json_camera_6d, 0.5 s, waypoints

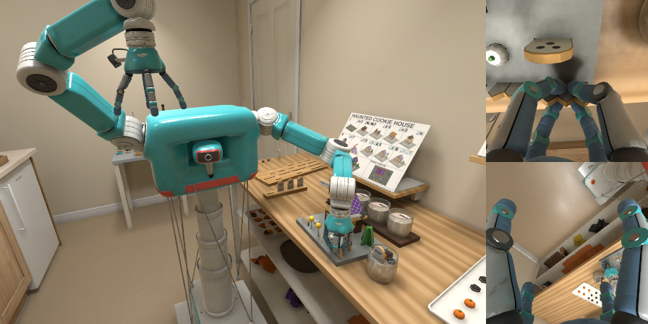R -212 -127 587, 5 94 33, 92 -17 36, 126, tips 0 -73 123, 72 0 123, 0 72 123, -72 0 123. L 306 280 824, 4 94 33, 88 12 -46, 8, tips 0 10 124, 12 0 123, 0 -11 124, -12 0 124. Base. Camera 598, -5 -94 -33
{"right": {"position": [-0.212, -0.127, 0.587], "rotation": [-0.393, -0.290, 0.873, 0.918, -0.172, 0.356], "gripper": 0.126, "thumb": [0.000, -0.073, 0.123], "index": [0.072, 0.000, 0.123], "middle": [0.000, 0.072, 0.123], "ring": [-0.072, 0.000, 0.123]}, "left": {"position": [0.306, 0.280, 0.824], "rotation": [0.477, -0.306, 0.824, 0.878, 0.118, -0.464], "gripper": 0.008, "thumb": [0.000, 0.010, 0.124], "index": [0.012, 0.000, 0.123], "middle": [0.000, -0.011, 0.124], "ring": [-0.012, 0.000, 0.124]}, "base": [0.000, 0.000, 0.000]}

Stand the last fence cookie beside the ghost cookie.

{"right": {"position": [-0.212, -0.127, 0.587], "rotation": [-0.392, -0.293, 0.872, 0.919, -0.173, 0.355], "gripper": 0.126, "thumb": [0.000, -0.073, 0.123], "index": [0.072, 0.000, 0.123], "middle": [0.000, 0.072, 0.123], "ring": [-0.072, 0.000, 0.123]}, "left": {"position": [0.306, 0.284, 0.825], "rotation": [0.487, -0.300, 0.820, 0.872, 0.124, -0.473], "gripper": 0.000, "thumb": [0.000, 0.004, 0.121], "index": [0.007, 0.002, 0.120], "middle": [-0.002, -0.003, 0.120], "ring": [-0.004, 0.002, 0.120]}, "base": [0.000, 0.000, -0.001]}
